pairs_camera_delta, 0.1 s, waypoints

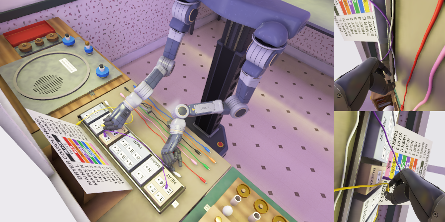R -278 66 1001, -86 29 43, -5 78 -63, 1, tips 15 35 124, 16 58 125, 6 44 71, -10 40 62, -21 39 57. L 41 240 951, 40 92 4, 83 -38 41, 11, tips 15 -29 125, 15 -65 126, 7 -44 75, -10 -40 66, -21 -39 59. Base. Camera 920, 7 -62 -78

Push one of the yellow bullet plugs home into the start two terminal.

R: position x=+0 y=-1 z=-2 rotation rx=+0.2 ry=+0.4 rz=-0.3 grip=-1 thumb thumb_x=+0 thumb_y=+5 thumb_z=-1 index index_x=+1 index_y=-5 index_z=-1 middle middle_x=+0 middle_y=+0 middle_z=-2 ring ring_x=+0 ring_y=+0 ring_z=-2 little little_x=+0 little_y=+0 little_z=-1 | L: position x=+1 y=+0 z=+0 grip=+1 thumb thumb_x=+0 thumb_y=+0 thumb_z=+0 index index_x=+0 index_y=+0 index_z=+0 middle middle_x=+0 middle_y=+0 middle_z=+0 ring ring_x=+0 ring_y=+0 ring_z=+0 little little_x=+1 little_y=+0 little_z=+0 | base forward=+0 left=+0 turn_left=+0.0
